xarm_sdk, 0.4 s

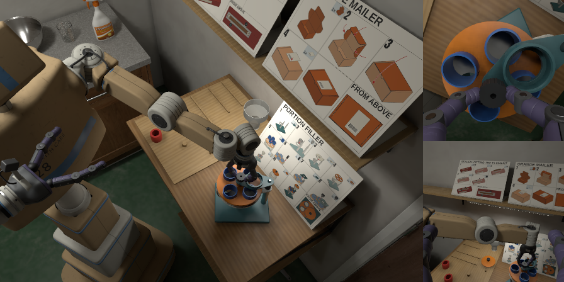R 284 -26 669, 18 98 -7, 98 -18 1, 126, tips 0 -74 146, 0 74 147. L 553 314 228, 0 0 -100, 100 0 0, 24, tips 0 20 146, 0 -20 146. Base. Camera 734 -254 1289, -27 51 -82, 89 46 0
right.set_servo_cartesian([284.3, -25.9, 668.7, 171.2, -85.9, 88.7])
right.set_gripper_position(850)
right.move_thumb(0.0, -74.4, 146.1)
right.move_index(0.0, 73.6, 146.7)
left.set_servo_cartesian([553.5, 314.2, 228.1, 179.9, -0.1, 89.8])
left.set_gripper_position(160)
left.move_thumb(0.0, 20.1, 145.7)
left.move_index(0.0, -20.2, 146.1)
base.move(0.0, 0.0, 0.0)

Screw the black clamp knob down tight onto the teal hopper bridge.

right.set_servo_cartesian([284.0, -25.9, 668.7, 170.7, -85.9, 89.1])
left.set_servo_cartesian([553.1, 313.8, 228.2, 180.1, -0.1, 55.6])
left.set_gripper_position(62)
left.move_thumb(0.0, -6.7, 132.7)
left.move_index(0.0, 16.5, 126.4)
base.move(0.1, 0.0, 0.0)
